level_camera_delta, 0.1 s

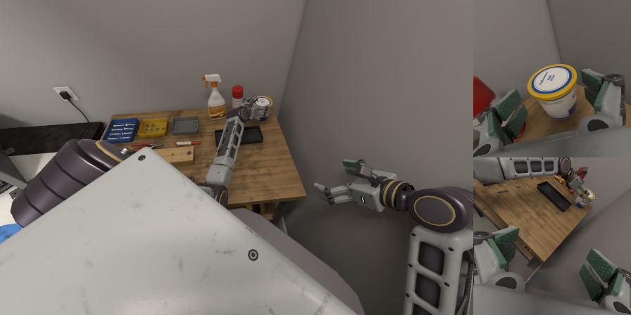R 287 446 257, -33 68 65, 81 -15 57, 112. L 116 578 794, 49 35 80, 85 0 -52, 103. Camera 699, 0 80 60, 100 0 0

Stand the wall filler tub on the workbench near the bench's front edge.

R500500500500500500500 L499530498501501499504
